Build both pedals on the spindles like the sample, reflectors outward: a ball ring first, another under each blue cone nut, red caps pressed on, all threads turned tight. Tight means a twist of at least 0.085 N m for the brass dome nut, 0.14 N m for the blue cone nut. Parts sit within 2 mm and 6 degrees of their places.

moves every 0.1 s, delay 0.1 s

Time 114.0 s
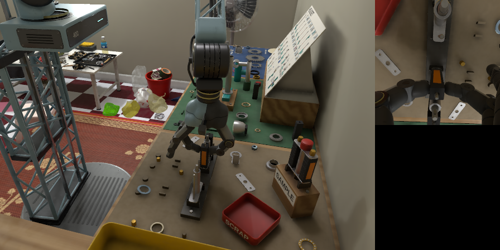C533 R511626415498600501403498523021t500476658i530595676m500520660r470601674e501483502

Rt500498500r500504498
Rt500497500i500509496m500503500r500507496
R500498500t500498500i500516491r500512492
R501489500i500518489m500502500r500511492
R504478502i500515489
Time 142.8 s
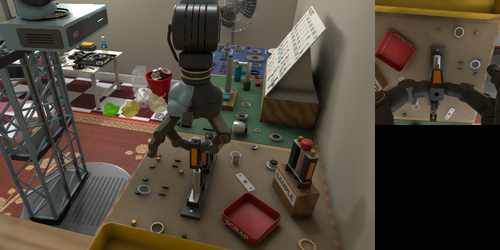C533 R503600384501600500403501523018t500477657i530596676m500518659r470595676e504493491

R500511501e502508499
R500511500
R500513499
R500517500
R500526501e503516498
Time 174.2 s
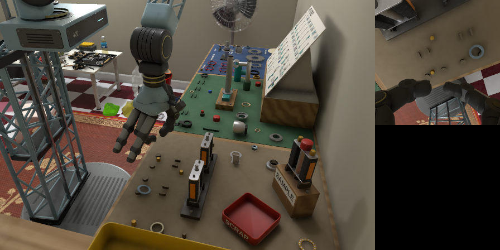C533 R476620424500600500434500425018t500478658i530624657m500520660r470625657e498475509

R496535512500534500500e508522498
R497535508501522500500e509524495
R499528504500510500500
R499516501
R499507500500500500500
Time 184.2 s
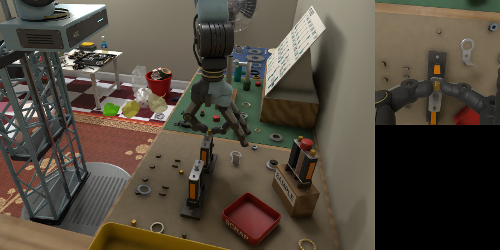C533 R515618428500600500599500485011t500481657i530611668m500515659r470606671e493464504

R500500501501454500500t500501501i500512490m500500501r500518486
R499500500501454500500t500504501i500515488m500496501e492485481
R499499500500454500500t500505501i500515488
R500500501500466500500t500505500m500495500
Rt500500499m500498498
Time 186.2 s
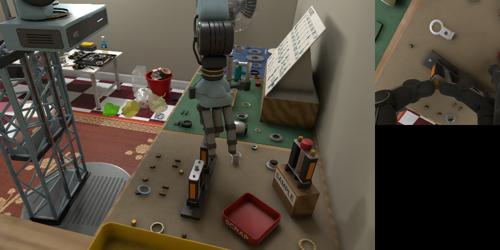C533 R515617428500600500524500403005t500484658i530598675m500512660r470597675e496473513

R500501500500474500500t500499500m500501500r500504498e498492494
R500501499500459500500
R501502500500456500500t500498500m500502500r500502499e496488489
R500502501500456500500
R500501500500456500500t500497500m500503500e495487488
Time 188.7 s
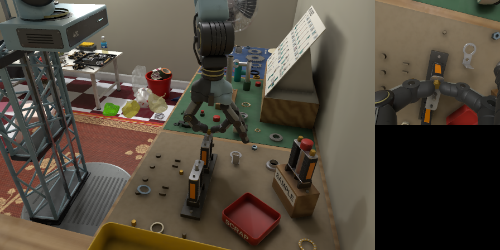C533 R515617428500600500598500482006t500484658i530605672m500513660r470604672e492463503

R499501499500544500500e505513516
R500502500500543500500i500496502
R499502500500543500500i500495502r500497501e504512514
R499501500500543500500
R499501500500544500500e503511512
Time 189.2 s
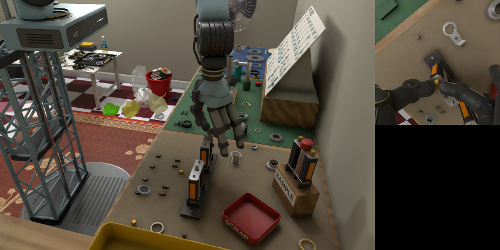C533 R515617428500600500555500417006t500484658i530597675m500513660r470596676e495470511

R500501500500540500500t500504498i500498501m500494497
R500501500500511500500t500501499i500501500m500497499e501503504
R500502500500478500500t500499500m500501500r500501500
R500502500500460500500e496488490
R500501500500456499500t500498500e495487489
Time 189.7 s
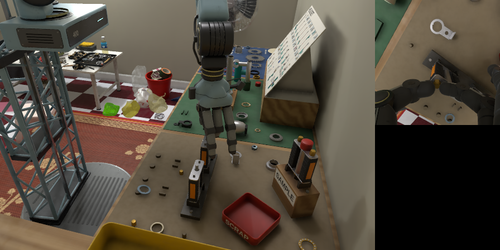C533 R515617428500600500539500408007t500483658i530597676m500513660r470596676e496473513

R501501501500456500500t500498500m500502500
R500501500500456500500t500498500m500502500e495486488
R500501500500456500500m500502500
R500501500500456500500e494486486
R500500500500455500500i500512493m500501500r500513493
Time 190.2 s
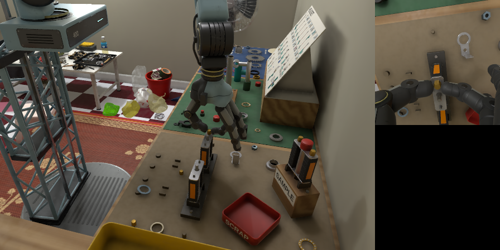C533 R515617429500600500594500466011t500481658i530597676m500516660r470596676e494466507

R500501500500455500500i500517490r500517490e494486485
R499501500500455500500t500502500i500526482m500498500r500526482
R500501501500455500500t500505500m500495500e493487484
R500501500500454500500m500495500
R500501500500461500500t500504500m500495500
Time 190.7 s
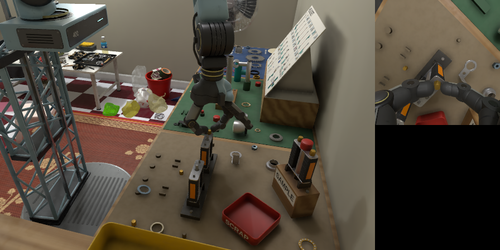C533 R515617429500600500589500547007t500483658i530622659m500514661r470622659e491459498

R500501500500480500500t500500499i500501500m500498498r500501499
R500501500500503500500t500501498i500496504m500495496r500496504e501501505
R500501501500525500500i500493506r500493506e505508516
R500501500500540500500t500503498i500493506m500494497r500493506
R500501499500546500500t500504498i500494505r500493506e507513520
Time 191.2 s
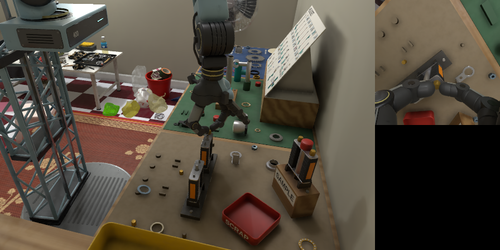C533 R515617429500600500587500549006t500484657i530620661m500512659r470620661e490458496

R500501499500546500500i500493505m500494498r500492506
R500502500500545500500t500505498i500493505m500493497r500492506e506513519
R499502499500545500500i500494505
R500502500500545500500i500492505r500494504e506513517
R499502500500544500500
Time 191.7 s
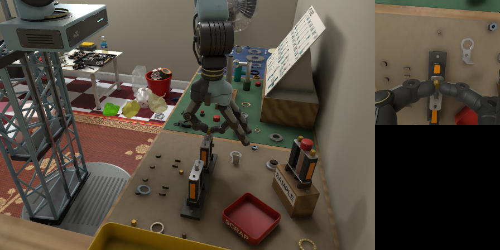C533 R515617428500600500595500468005t500484658i530612668m500512660r470610669e493465505

R499502500500544500500i500498501r500496502e504512515
R499502499500544500500r500497502
R500502500500543500500r500497502e504513513
R500502499500543500500i500506496r500496502
R499502500500541500500m500494497r500498501e503511511
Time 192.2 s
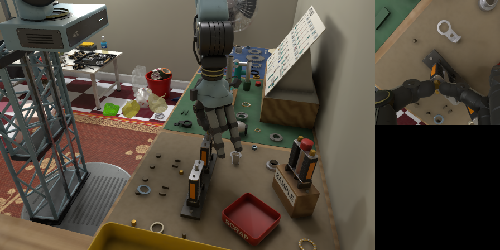C533 R515617428500600500542500409005t500484658i530603673m500513660r470605672e496472512

R500501500500514500500t500502499i500502499m500497499r500501499
R500502500500480500500t500499500i500500501m500501500r500503498e498495496
R500502500500461500500
R500501500500457500500e496487489
R500501500500456500500t500498500i500501500m500502500r500501500e496487489
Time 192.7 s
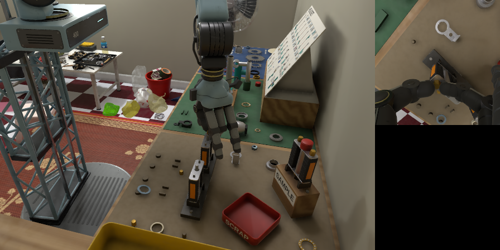C533 R515617428500600500552500415007t500483658i530602674m500513660r470605672e496472513

R500501500500456500500t500497500i500505497m500503500r500504498
R500501500500456500500t500498500m500503500e495487487
R500500500500455500500i500505497r500504497
R500501501500455500500i500511492r500510493e494487486
R500501500500455500500i500511492r500510492
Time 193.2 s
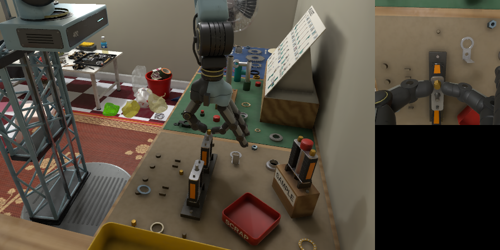C533 R515617428500600500598500480012t500481658i530608670m500516660r470609669e493465505

R499501500500455500500t500502500i500514488m500499500r500514489e494487485
R500500501500455500500t500505500m500496500
R500501501500455500500m500495500
R500501501500460500500t500504500m500495500e493488484
R500501500500476500500t500499500m500499500
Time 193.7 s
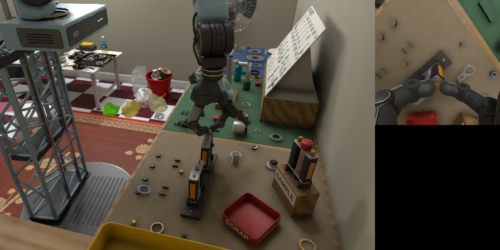C533 R515617429500600500581500559006t500484658i530619662m500514660r470623659e490458496

Rt500501499i500505496m500497498r500500499
Rt500503497i500501499m500494496r500497503
Rt500504497i500496503m500493496r500492506
R500501500500506500500i500492506r500492507
R500501499500523500500t500505497i500493505r500492506
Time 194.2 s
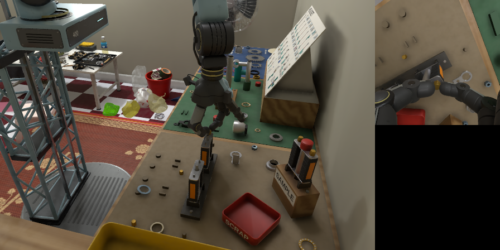C533 R515617429500600500573500569006t500484658i530615665m500513660r470617663e489457494

R500501499500539500500i500497502r500492505e506511518
R500501499500545500500i500499500r500492505
R500501500500545500500r500492505e507514521
R500501499500545500500r500492505
R500501499500545500500i500504497r500492504
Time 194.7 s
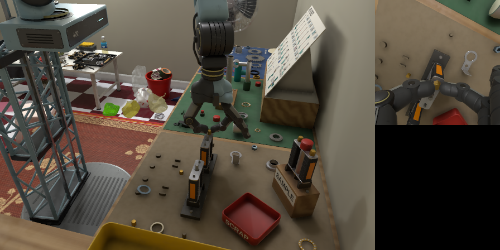C533 R515617429500600500600500504006t500484658i530603673m500513660r470605671e492462502

R500501499500545500500e505513516
R499501499500545500500
R499501500500544500500r500496502e504513515
R499501499500543500500
R500501500500543500500e504512513
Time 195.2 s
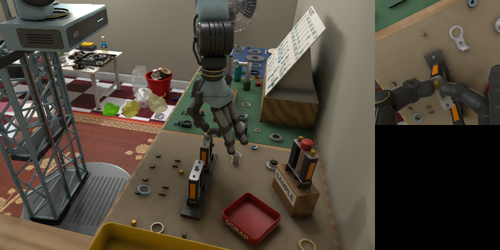C533 R515617428500600500576500435006t500484658i530602674m500513660r470598675e495469510

R500501499500543500500
R499501500500543500500i500506497r500499500e503511511
R499501500500521500500t500502499i500503498m500497499
R500501500500487500500t500499500i500499500m500500501r500501500
R500501499500464500500i500496502m500501500r500501500e497489491
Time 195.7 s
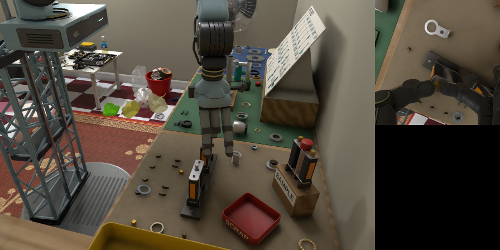C533 R515617428500600500522500402006t500484658i530605672m500513660r470594676e497475515

R500501500500457500500i500499501
R501501501500456500500t500498500m500502500e496488490
R500501501500456500500t500498500i500503499m500503500r500503498
R500501500500456500500i500509494r500513493e495488488
R500501501500456500500r500517490
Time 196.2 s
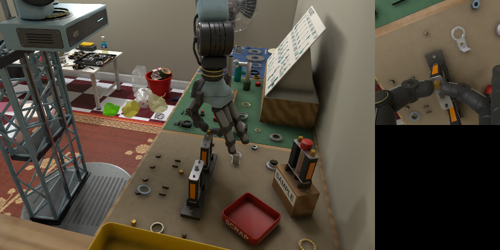C533 R515617428500600500580500440010t500482658i530604673m500515660r470596676e495469509

R500501500500455500500i500514490r500516490e495487487
R500501500500455500500i500508494r500515489
R500501501500455500500t500501500i500513489r500514489e493486485
R499501500500455500500t500504500m500496500
R500500500500454500500t500505500m500495500e492486483
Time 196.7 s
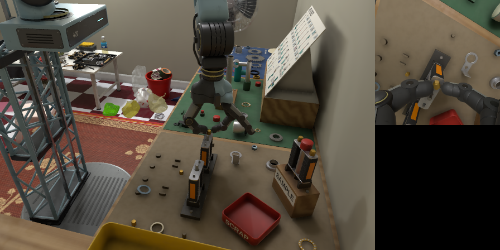C533 R515617429500600500597500526012t500482658i530620661m500517660r470621660e492462501

R500500500500457500500m500495500
R500501500500474500500t500499500m500498500
R500502501500495500500t500500499i500499501m500497498r500499501
R500502500500519500500t500503498i500494505m500495497r500494505e504506511
R500501500500537500500t500505497i500493506m500493496r500493506
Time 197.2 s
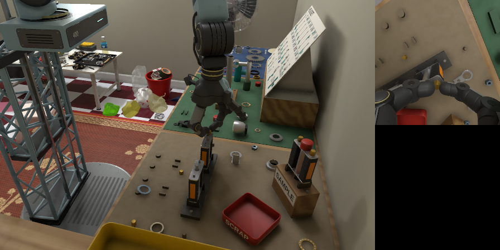C533 R515617429500600500576500565006t500483658i530624657m500513660r470624657e489457494

R500501500500546500500i500492506r500492506e507514521
R500501499500546500500i500492506r500492506
R500501499500545500500i500492506m500493497r500492506e507514518
R500501499500545500500i500492505r500492505
R500502500500545500500i500492505r500492505e505513516
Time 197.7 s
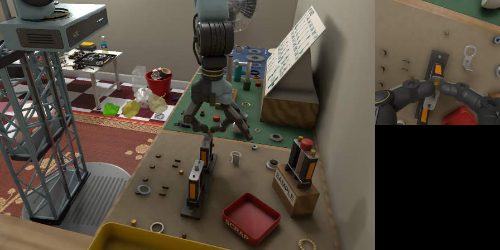C533 R515617428500600500600500497005t500484658i530614666m500512660r470613666e493464504

R499502500500545500500i500492505r500492505
R499501499500544500500i500492505r500492505e504513514
R500501499500543500500t500505497i500492505r500492505
R500502500500543500500i500492504r500492504e504512513
R499501499500543500500
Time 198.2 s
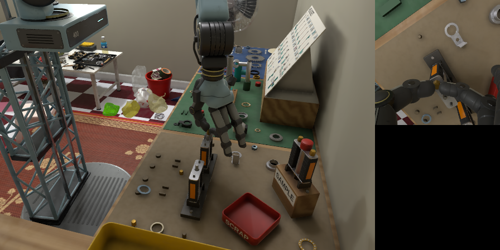C533 R515617428500600500560500420005t500484658i530600674m500512660r470600674e495471511

R499501500500543500500e503511511
R500501500500524500500t500503498i500501500m500496498r500501500
R500502500500490500500t500500499i500503499m500499500r500503499
R500501500500465500500t500499500m500501500e497490492
R500501500500457500500
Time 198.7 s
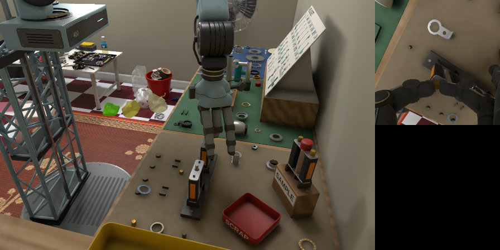C533 R515617428500600500534500406006t500483658i530599675m500512660r470598675e497474515

R500501500500456500500t500499500m500502500e496488489
R500501500500457500500t500498500m500502500
R500501500500457500500i500505497m500503500r500505497e495487488
R500501501500457500500i500514491r500515491
R500501501500456500500i500516490r500516490e495487488
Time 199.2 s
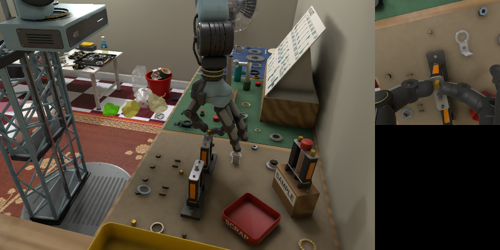C533 R515617428500600500591500459010t500482658i530601673m500515660r470601674e494468508

R500501500500456500500i500516489r500516489
R500501500500456500500i500513490r500512490e494487486
R500501500500455500500t500503500i500510492m500497500r500510492
R500501501500454500500t500505500m500495500e493486483
R500500500500455500500m500495500
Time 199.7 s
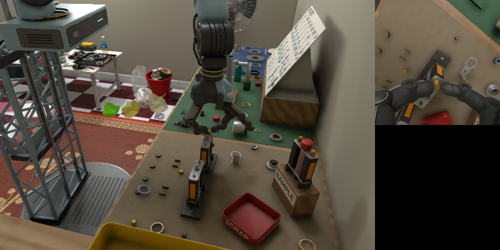C533 R515617429500600500592500539009t500482658i530623658m500515660r470623658e492461500

R500501501500469500500t500504500m500495500
R500501500500487500500t500500499m500498498
Rt500502498i500497503m500495497r500497503
Rt500504497i500492506m500492495r500492506
R500501500500502500500i500491508m500493496r500491508
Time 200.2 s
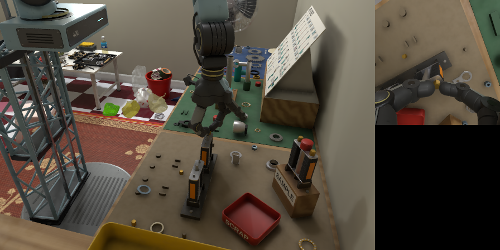C533 R515617429500600500572500570006t500483658i530623658m500513660r470623658e489457494

R500501500500516500500t500505497i500492506m500492496r500492506e503506510
R500502500500534500500i500492506r500492506
R500502500500544500500i500492506r500492506e507514521
R499501499500546500500i500492505r500492505
R500502499500546500500i500492505r500492505e507515519
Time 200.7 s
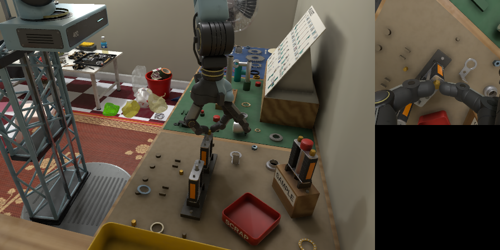C533 R515617429500600500596500527006t500483658i530611668m500513660r470611668e491461500

R500502499500545500500
R500502500500544500500i500494503r500494503e505513516
R499502500500545500500
R499501500500544500500i500495502r500496502e504512514
R500501499500544500500i500495502r500496502
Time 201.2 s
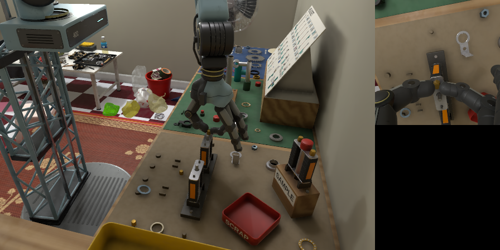C533 R515617428500600500585500447006t500484658i530601674m500513660r470601674e494468509

R500502500500543500500e504512513
R499501499500543500500t500506497i500496502r500496501
R499501500500543500500e503511511
R500501500500533500500t500504498i500499501m500495498r500499500
R500502500500501500500t500501499i500501499m500499499r500502500e500500502
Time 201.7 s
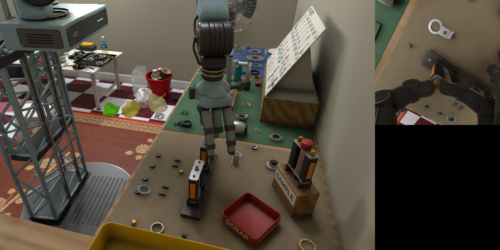C533 R515617428500600500523500403006t500484658i530595676m500513660r470595676e497475515

R500501500500471499500t500499500i500502499m500501500e497492494
R500501500500458500500
R500501500500456500500t500498500
R501501500500456500500t500498500m500502500e496487488
R500501500500456500500t500497500m500502500
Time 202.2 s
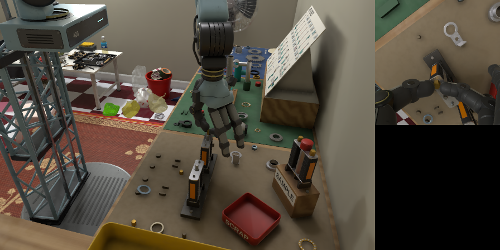C533 R515617428500600500570500429008t500482658i530597675m500514660r470598675e495471512

R500501500500457500500t500499500i500512493m500503500r500512493e496488489
R500501501500457500500i500518489m500502500r500519488
R500501500500456500500i500519488r500520487e495487487
R500501501500456500500i500516489r500514490
R500501501500455500500t500503500i500512491m500498500r500511491e493486485
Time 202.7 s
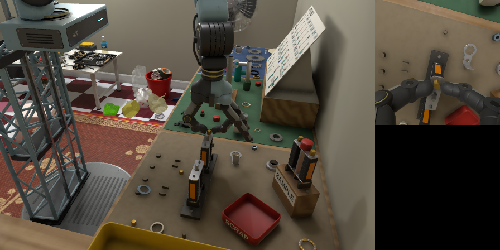C533 R515617428500600500600500502012t500481658i530615665m500517660r470617664e493465505

R499501500500455500500t500505500m500495500
R500501500500454500500t500505500m500495500e492486483
R500501500500464500500t500501500m500495500
Rt500500499m500498499
R500501500500508500500t500502498i500498502m500496497r500498502
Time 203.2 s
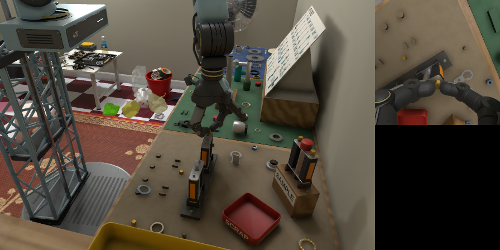C533 R515617429500600500573500568006t500484659i530625657m500513661r470625657e490458496

R500501500500530500500i500495504m500496497r500495504e505509515
R500502500500542500500t500504498i500493506m500495497r500493506
R500502500500546500500i500493506r500493506e507514520
R500501499500546500500t500504498i500492506m500494497r500492506
R500501499500545500500t500505498i500492506m500493497r500492506e506513518
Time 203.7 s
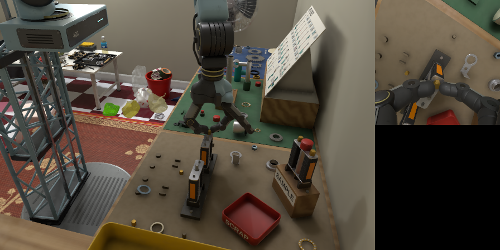C533 R515617429500600500599500514005t500484658i530618663m500513660r470618663e492463502

R500502499500544500500i500493505r500493505
R499502500500543500500i500492505r500492505e505512515
R499501499500543500500
R500502499500543500500t500505497i500494503r500494504e504512513
R500502500500543500500i500494503r500494503
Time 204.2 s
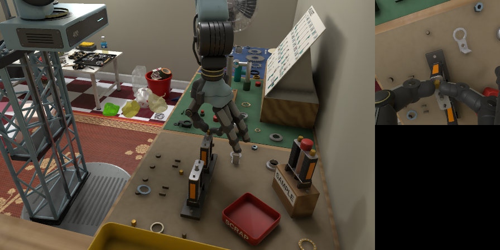C533 R515617428500600500578500438005t500484658i530606671m500513660r470606671e495469510

R499501500500543500500i500494503r500495503e503512512
R499502500500543500500i500493503
R500501499500539500500t500504498i500496502m500494497r500498501e502509510
R500502500500511500500t500501499i500501500m500498499r500499500
R500502500500478500500t500499500i500504498m500501500r500501499e498494496
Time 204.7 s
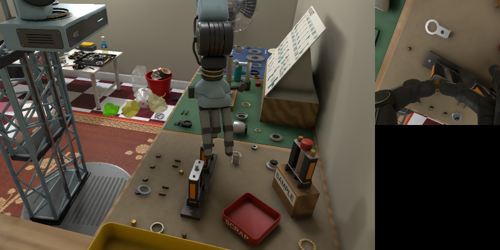C533 R515617428500600500517500402005t500484658i530598675m500513660r470600674e497476516

R500501500500460500500
R500501500500456500500t500499500m500501500e496487490
R500501500500456500500t500498500m500502500
R500501500500457500500t500497500m500503500e496488489
R500501500500457500500
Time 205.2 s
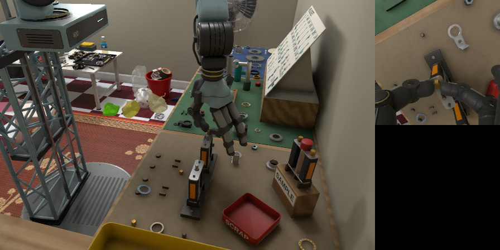C533 R515617428500600500573500431008t500483658i530602673m500514660r470601673e495471511

R500501501500457500500t500499500i500509495r500509495e495488488
R500501500500456500500i500514491r500515490
R500501500500456500500i500517488r500516489e495487487
R500500500500456500500t500502500i500516488m500499500r500516488
R500501501500455500500t500505500m500495500e494487485
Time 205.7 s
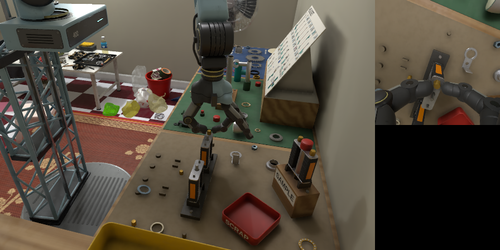C533 R515617428500600500599500513012t500481658i530616663m500517660r470616664e493464504

R500501500500455500500t500505500
R500501500500460500500t500505500m500495500
R500501500500476500500t500500499m500499499
R500501500500491500500t500501498i500498502m500496497r500499501
Rt500503497i500494505m500493495r500495505
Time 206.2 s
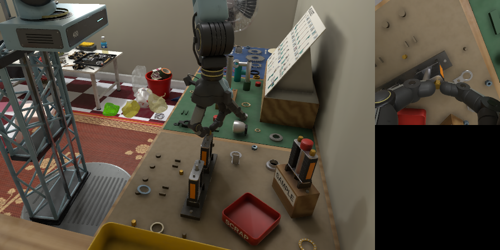C533 R515617429500600500573500568006t500484659i530625657m500514661r470625657e490458496

Rt500504497i500491508m500492496r500490508
R499501500500505500500t500505497i500492507e502503507
R500501500500521500500i500492506r500492506e504508514
R500501500500536500500i500492506r500492506
R500501499500544500500i500494504r500492505
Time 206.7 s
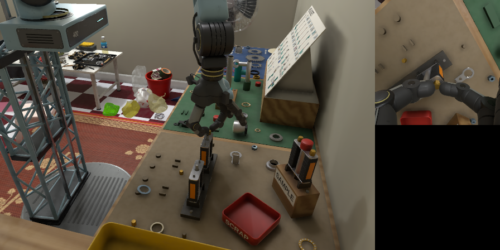C533 R515617429500600500584500554006t500484658i530612667m500513660r470614666e491460498

R500501500500545500500i500498501r500492505e506512519
R500501500500545500500r500493504
R500501500500544500500i500502499r500492504e506514518
R499501499500544500500
R500501499500543500500r500494503e504512515
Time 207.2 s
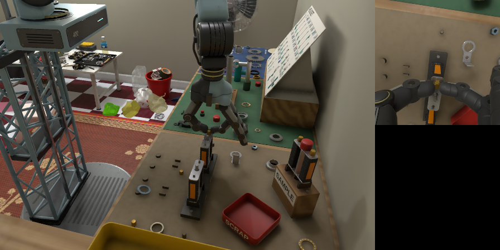C533 R515617428500600500597500475006t500484658i530604673m500513660r470602673e494466507

R499501499500543500500r500494503
R499501499500543500500e504512513
R499501500500544500500
R499501500500543500500e503511512
R500501499500543500500
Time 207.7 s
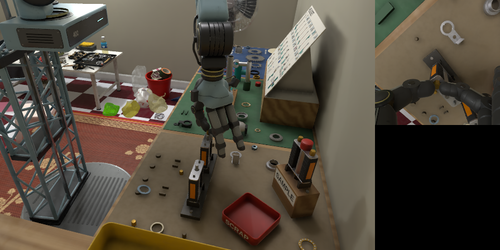C533 R515617428500600500549500413006t500484658i530607671m500513660r470595676e496473513

R500501500500530500500t500503498m500496498
R500501500500498500500t500501500i500501500m500499500e499499500
R500501500500469500500t500499500m500501500e498493495
R500501500500457500500
R500501500500456500500t500498500m500502500e496487489
